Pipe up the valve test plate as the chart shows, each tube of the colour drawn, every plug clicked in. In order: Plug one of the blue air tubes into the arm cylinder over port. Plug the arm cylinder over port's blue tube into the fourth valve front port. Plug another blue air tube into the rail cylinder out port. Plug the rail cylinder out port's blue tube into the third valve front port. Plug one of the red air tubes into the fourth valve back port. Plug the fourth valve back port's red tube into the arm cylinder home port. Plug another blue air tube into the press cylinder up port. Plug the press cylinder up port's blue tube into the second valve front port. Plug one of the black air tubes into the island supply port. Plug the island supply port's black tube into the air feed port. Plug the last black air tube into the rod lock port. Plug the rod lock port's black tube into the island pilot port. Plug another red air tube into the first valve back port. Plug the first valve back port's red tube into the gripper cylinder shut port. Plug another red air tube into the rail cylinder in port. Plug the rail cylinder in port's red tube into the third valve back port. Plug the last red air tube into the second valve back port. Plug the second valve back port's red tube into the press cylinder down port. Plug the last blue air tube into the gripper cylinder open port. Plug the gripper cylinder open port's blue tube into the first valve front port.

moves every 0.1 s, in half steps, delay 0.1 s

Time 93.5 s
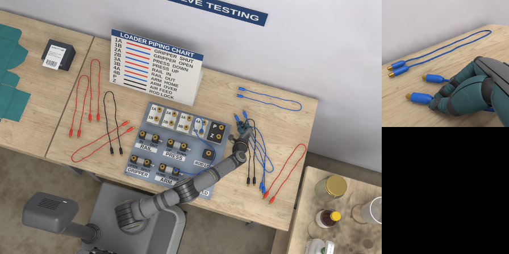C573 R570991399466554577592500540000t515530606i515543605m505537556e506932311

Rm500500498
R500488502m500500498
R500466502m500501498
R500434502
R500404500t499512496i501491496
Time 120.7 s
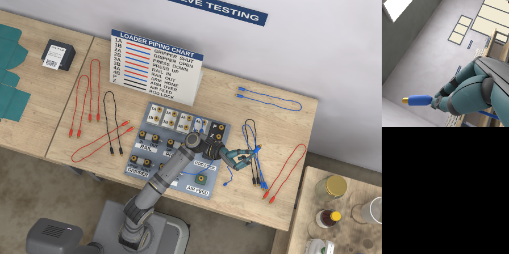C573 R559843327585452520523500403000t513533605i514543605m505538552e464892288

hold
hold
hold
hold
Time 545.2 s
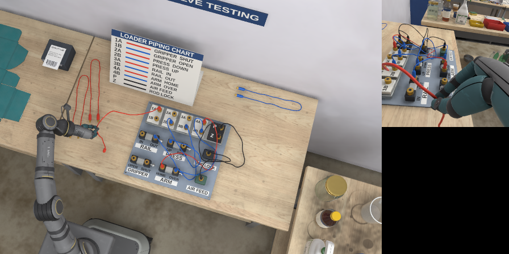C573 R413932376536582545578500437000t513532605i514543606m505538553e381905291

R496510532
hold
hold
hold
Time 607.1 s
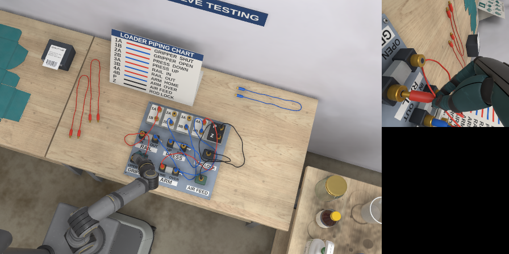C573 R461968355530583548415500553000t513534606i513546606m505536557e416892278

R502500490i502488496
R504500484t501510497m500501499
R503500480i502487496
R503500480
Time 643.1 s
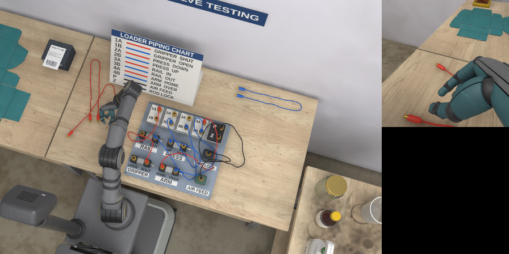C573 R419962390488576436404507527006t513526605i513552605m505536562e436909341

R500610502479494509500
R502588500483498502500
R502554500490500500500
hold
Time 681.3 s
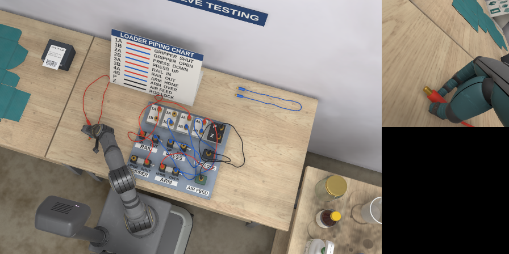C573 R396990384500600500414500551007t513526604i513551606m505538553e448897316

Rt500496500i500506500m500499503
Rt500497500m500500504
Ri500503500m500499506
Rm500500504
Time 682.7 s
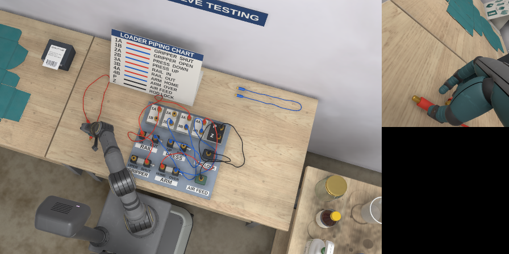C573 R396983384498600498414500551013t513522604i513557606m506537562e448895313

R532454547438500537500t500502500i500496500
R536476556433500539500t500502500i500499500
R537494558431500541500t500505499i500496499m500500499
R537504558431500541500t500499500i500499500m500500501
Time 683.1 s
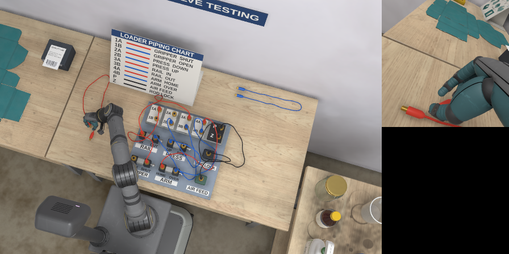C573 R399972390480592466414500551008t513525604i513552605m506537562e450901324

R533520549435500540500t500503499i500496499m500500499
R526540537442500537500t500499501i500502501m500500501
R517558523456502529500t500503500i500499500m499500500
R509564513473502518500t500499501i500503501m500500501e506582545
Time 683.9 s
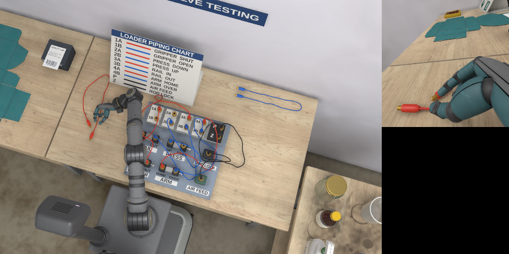C573 R405982399458556429414500551006t513526605i513552605m506537563e455930347

hold
hold
R494502490507494498500
R486508482512488495500
R477516474516480492500
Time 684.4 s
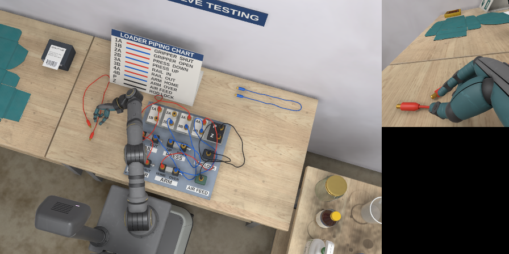C573 R405983398458556429414500551006t513526605i513552606m506537563e455931347

R474522469519476490500
R473528467518476492500
R475530467518478492500
R481528475514484495500
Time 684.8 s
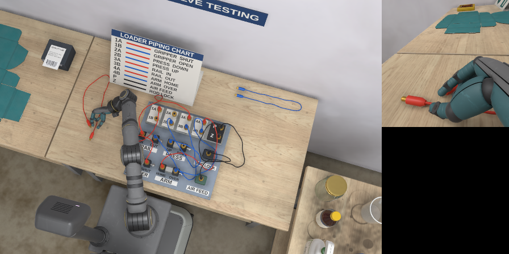C573 R401987394469565430408500540006t513526605i513552606m506537563e452929346

R490522483
hold
hold
Ri499500500
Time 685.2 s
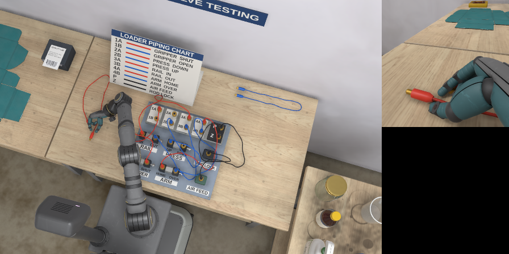C573 R399991391476570432406500534006t514526605i513552606m506537563e450928346

hold
Rt498500500
hold
hold
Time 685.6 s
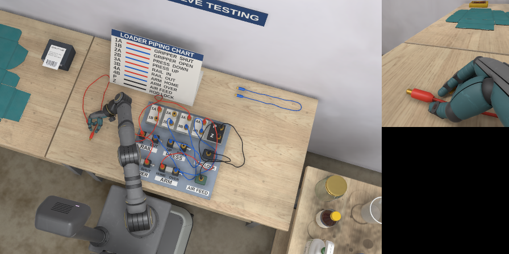C573 R399991391476570432406500534006t514526605i513552605m506537563e450928346

Rt499506500i501495500
hold
Rt499506500i501494500
Rt499507500i501494500
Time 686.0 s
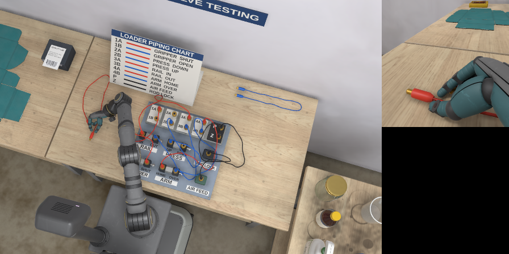C573 R399991391476570432406500534002t514529605i513549606m506537563e450928346

Rt498507499i500494499
hold
Rt499511497i501491497m500500497
hold
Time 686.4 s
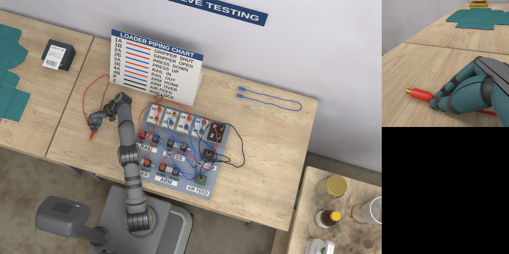C573 R399991391476570432406500534000t515532606i514546606m506537563e450928346

hold
Rm500500497
hold
Rm500500497
Ri502490497m500500497
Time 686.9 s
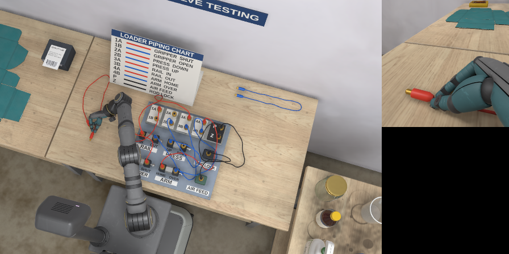C573 R399991391476570432406500534000t514533606i514546606m506537558e450928346

hold
hold
Rt498511497
hold
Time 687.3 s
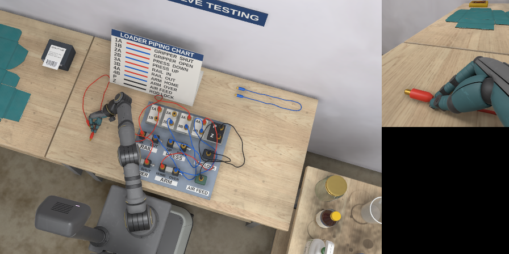C573 R399991391476570432406500534000t515532606i514545606m506537555e450928346

R502492499
R500470498t498511496i501490497
R500440498i501491497
R500406498t499509497i501492497
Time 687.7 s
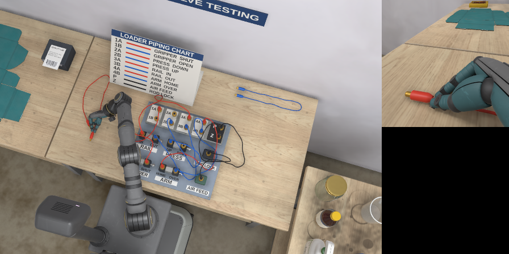C573 R399989391476570432406500534000t515532606i514545606m506537555e450928346

R504380499502500499500m500500501
R508360500509500498500t498509497
R524352504518502494500
R550360506529506489500m500500501
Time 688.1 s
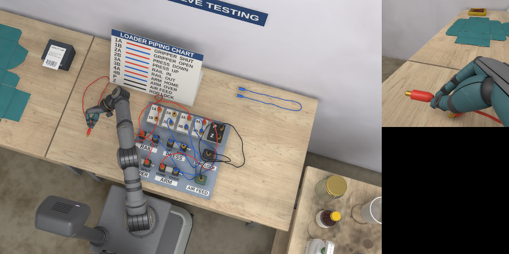C573 R399970391476571434406500534000t515533606i514546606m506537556e450920342

R584378512539508485500
R613404519545508482500t498510497i501490497e525432438
R632432523545508482500t499510497
R644458526543508482500t499511497i502489497m500500499
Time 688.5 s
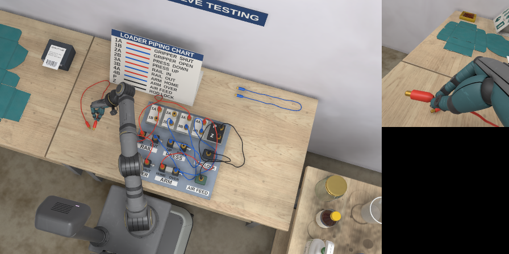C573 R409953393480584449407500537000t514533606i514546606m506537557e454908332

R650476528542508481500
R652486528542508481500t498510497i501492498
R654492529542506481500
R652496528540508481500m500500501
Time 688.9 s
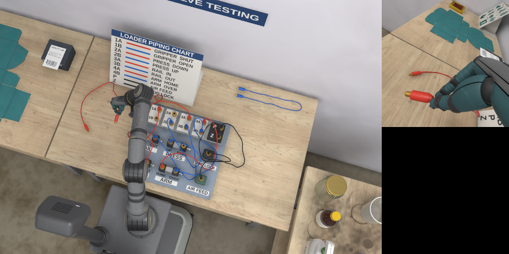C573 R436948399488596474409500542000t514533606i514545606m506537556e459902325

R654498529540508479500t499509497
R651498530540508479500
R651498530541508477500
R651500530541508477500
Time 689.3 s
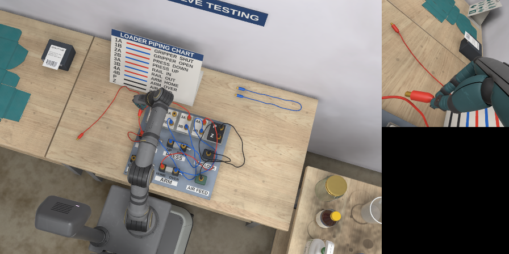C573 R460948404498600497411500546000t514533606i514545606m506537557e464900322

R650502528543508475500
R648508527548510472500
R630526523548510472500
R593558516538508478500
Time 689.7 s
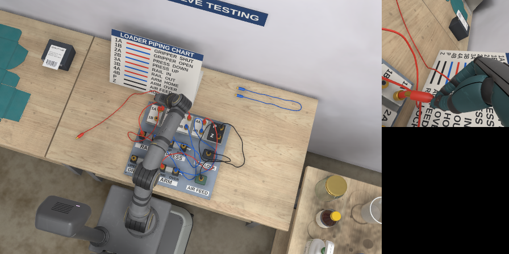C573 R482948409510598517413500549000t514533606i514545606m506537557e469899320

R553584509524504485500e505500497
R522588503
R508570500
R502542499500502498500
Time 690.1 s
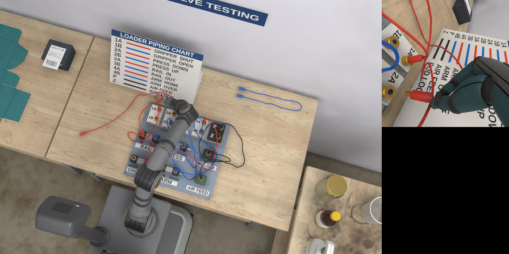C573 R494960412520592534415500552000t514533606i514545606m506537557e471899318

hold
hold
hold
hold
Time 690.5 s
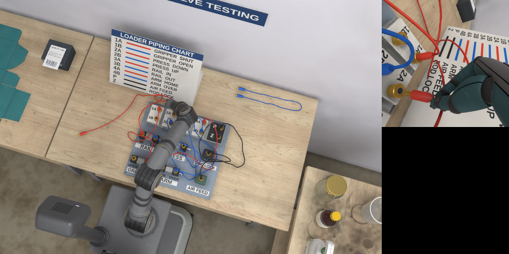C573 R494964412521592534415500553000t514533606i514545606m506537557e471899319

hold
R499502498
R497504495
R497506495
R497506495
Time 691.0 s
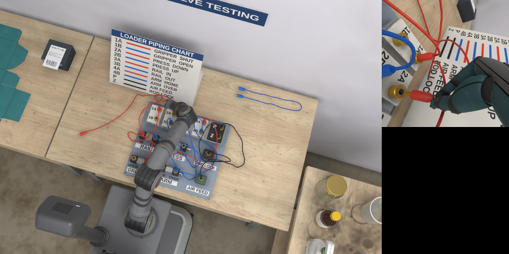C573 R494965411521592534415500553000t514533606i514545606m506537557e471899319

R499506498
R500508498
R500510498
R502510499
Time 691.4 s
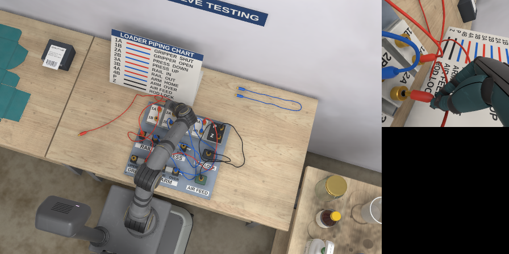C573 R494966411521592534415500553000t514533606i514545606m506537557e471899319

R500510498
hold
R500506498
hold
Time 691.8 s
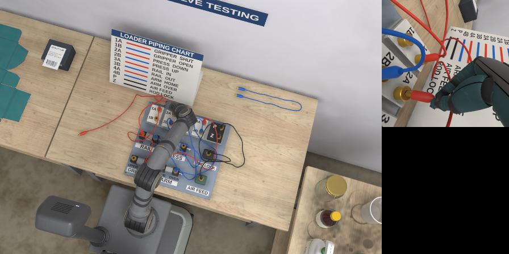C573 R494967411521592534415500553000t514533606i514545606m506537557e471899319

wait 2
R499502496t499510497i502490497
R498502491t499511497m500500499
R497502487
R497502485
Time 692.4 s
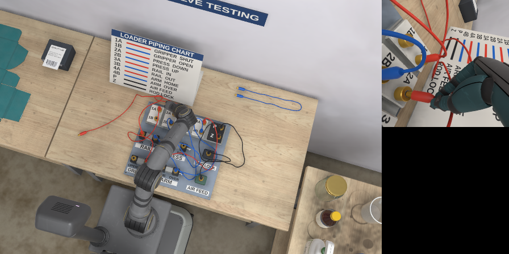C573 R493967410521592534415500553000t514532606i514545606m506537557e471899318

R497502485
R499504487498500501500
R499504494485500511500
R502504499471500520500
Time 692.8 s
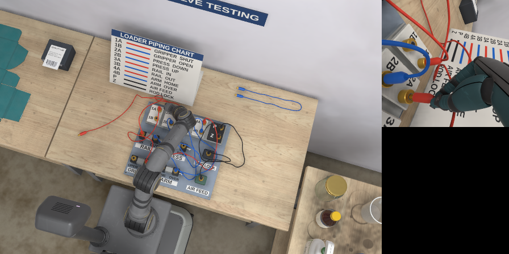C573 R493967408521592534415500553000t515533606i514545606m506537556e470898316

R505506505457500527500
R507506506454500528500
R507506504464500522500
hold
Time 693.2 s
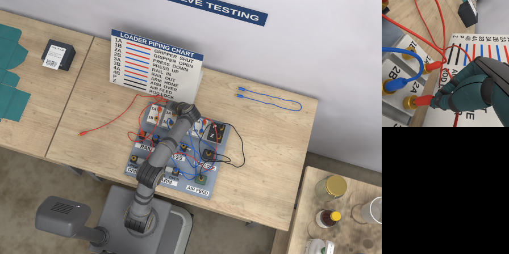C573 R493967408512597520415500552000t515533606i514545606m506537556e473903323

hold
hold
R500506500
hold
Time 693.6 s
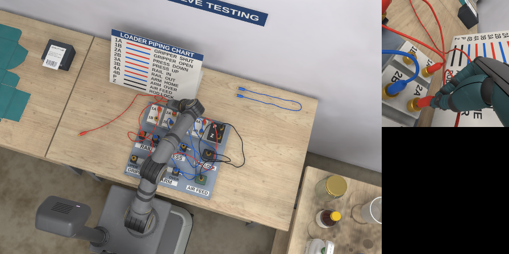C573 R493967408504600508415500552000t515533606i514545606m506537556e475906327

R500508500
R502514500
R502516500
R502520500
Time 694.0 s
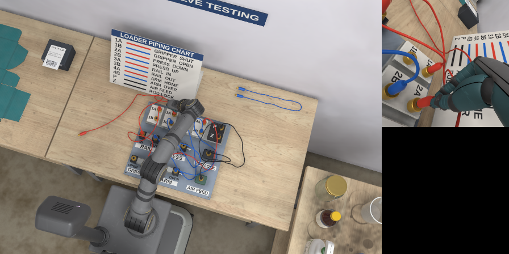C573 R493967408504600508415500552000t515533606i514545606m506537556e475906327

R502524500
R500526500
R502530500
R502532500
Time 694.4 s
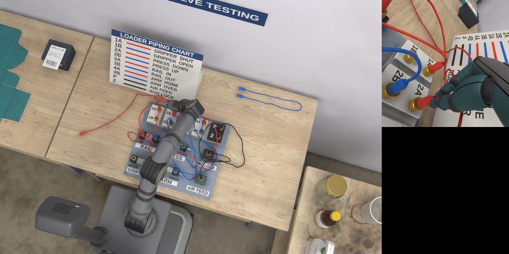C573 R493968408504600508415499553000t515533606i514545606m506537556e476906327

R502528500
hold
hold
hold
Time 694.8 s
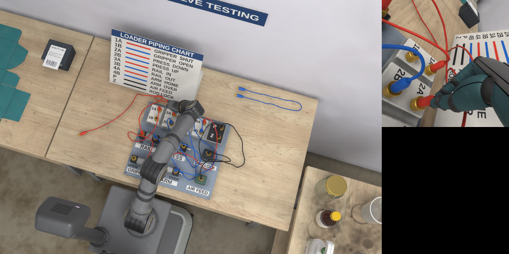C573 R493969408505600509415499553000t515533606i514545606m506537556e476906327

R500518502t499509497i501492497
R500512502t498502498i500498499m500500503
R501504502t498496498i499505499m500500505
R500496500t498494499i499509500m500500505
R495478488500500500500t499494499i499509499m500500504
R483454475502500500500i499508499
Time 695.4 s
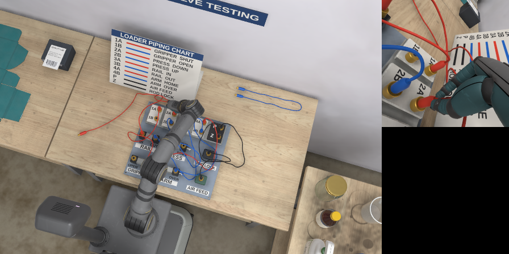C573 R493969408504600508415500553000t513530605i513548606m506537560e476907327

R470422472499504504500t500498500i500502500
R453402481492508508500
R427418503477518517500
R404450524465526525500i500499500
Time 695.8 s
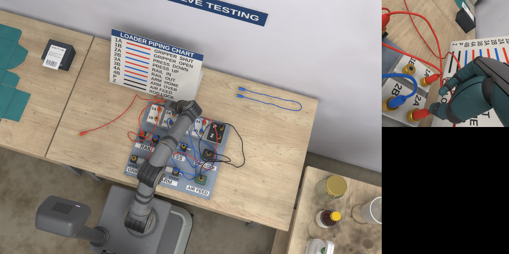C573 R489959404503600507416499554007t513525605i513554605m506537562e473902322

R404482533463526526500
R421496530470522524500
R453500517
hold
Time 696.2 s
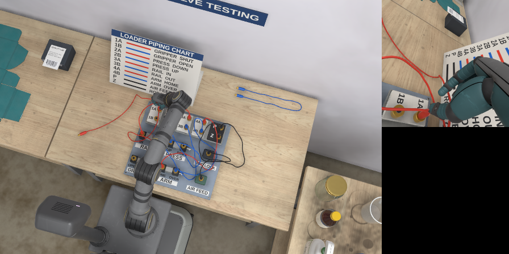C573 R474953408490599489424499565007t513525605i513553605m506537562e470904326

hold
hold
hold
hold
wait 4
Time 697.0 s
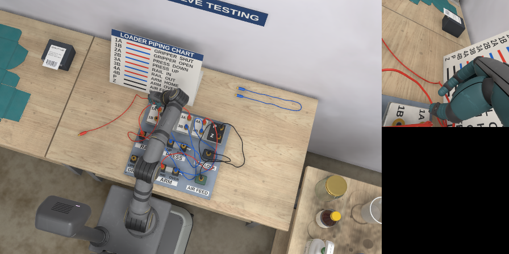C573 R471953408487598487426499567007t513525605i513553605m506537562e470904327

B497502500
B487507500
B473515500
R497498495500500500500 B459522500
B450527500
